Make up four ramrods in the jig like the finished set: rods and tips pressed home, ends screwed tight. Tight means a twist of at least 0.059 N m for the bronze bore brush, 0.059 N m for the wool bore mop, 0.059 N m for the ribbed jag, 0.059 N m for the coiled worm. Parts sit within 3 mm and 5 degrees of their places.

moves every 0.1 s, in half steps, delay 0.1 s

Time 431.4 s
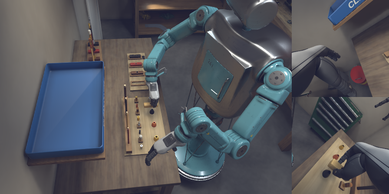C551 R521752447498600498511498401007t516532624i516564625m507544567e543708538 L524703344501600500590500543096t515512623i521394624m504394625e598704357

R467500597494500504500m500500497e520454580
R466502599496500504500
R467502597496500503500
R467500597496500503500m500501499
R467500597496500504500
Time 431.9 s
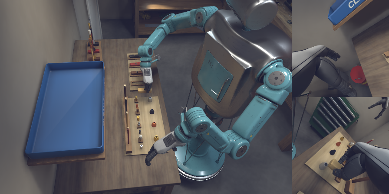C551 R512752473495600493511494401007t516532624i516564625m507544563e548694558 L524703344501600500590500543096t515512623i521394624m504394625e598705357

R468504598496500504500
R469516592496500503500
R474530579496498503500
R484538550
R494540521
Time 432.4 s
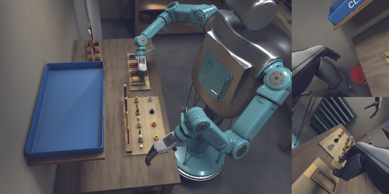C551 R504755498492599489512490401007t516532624i516564625m507545563e552683568 L524703344501600500590500543096t515512623i521394624m504394625e598705357

R499526506502500501500
R500510500
hold
hold
R499508502497500501500
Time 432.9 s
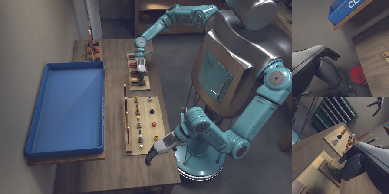C551 R503761501491599489512490401007t516532624i516564625m507545563e554687567 L524703344501600500590500543096t515512623i521394624m504394625e598705357

R500516504495500502500
R500518504
R501514503
R500510500
R500506500
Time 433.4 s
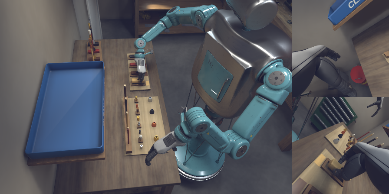C551 R503764501490599486512488402007t516532624i516564625m507545563e555689566 L524703344501600500590500543096t515512623i521394624m504394625e598705357

R502504501
R504502504
R504500504
R503500504504500500500
R503502499509500500500
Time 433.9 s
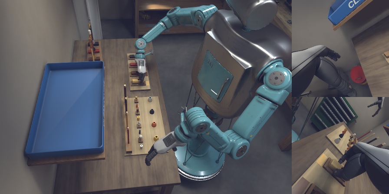C551 R503765502490599487512488402007t516532624i516564625m507545563e555690566 L524703344501600500590500543096t515512623i521394624m504394625e598705357

R501504498512500499500
R501504498512500499500
R501504498511500496500t503512496
R499506497508500493500
R498506499504500491500
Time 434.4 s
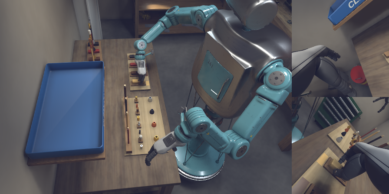C551 R503766501491600496512497401007t515533624i516565625m507545563e553688566 L524703344501600500590500543096t515512623i521394624m504394625e598705357

R498506499500500491500
R498506499500500491500
R496506498501500494500
R496504498502500496500
hold
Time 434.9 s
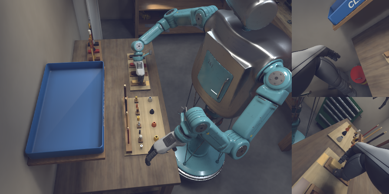C551 R503767501499600498512498401007t516533624i516564625m507545563e551691563 L524703344501600500590500543096t515512623i521394624m504394625e598705357

hold
R500504500t501509498i501490498
R500506500t500503499i500497499
Rt500499500i500501500
R500504500t500499500i500501500
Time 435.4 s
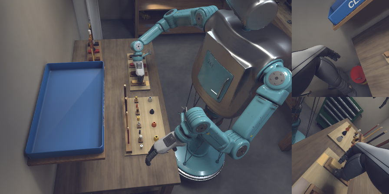C551 R503767501499600498512498401008t516532624i515565625m507545563e550691562 L524703344501600500590500543096t515512623i521394624m504394625e598705357

Rt500498500i500502500
R499502502t500497500i500502500
R499498502t500491500i500506500m500500502
R500490500t500486500i500513500m500499506
R501472498t499486501i500514500
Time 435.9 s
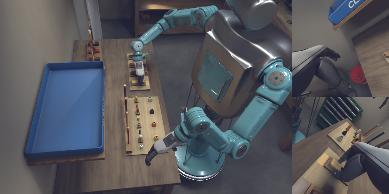C551 R503767501499600498512498401016t516526624i515570625m507545564e550691562 L524703344501600500590499543096t515512623i521394624m504394625e598705357

R503454495500502500500i500508500m500500506
R510446476500506500500i500502500m500500506
R520450452500510500500t500498500
R531474430501516498500
R538496416501518498500m500500501
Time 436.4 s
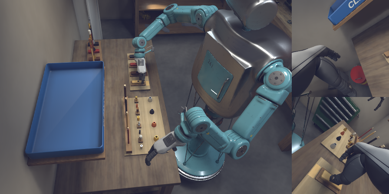C551 R506755494499600499506499400033t515514625i515580625m507544573e550685566 L524703344501600500590500543096t515512623i521394624m504394625e598705357

R540506411500520500500
R540508412500520500500
R538514416501518498500
R533522425503516499500
R522530451502512501500
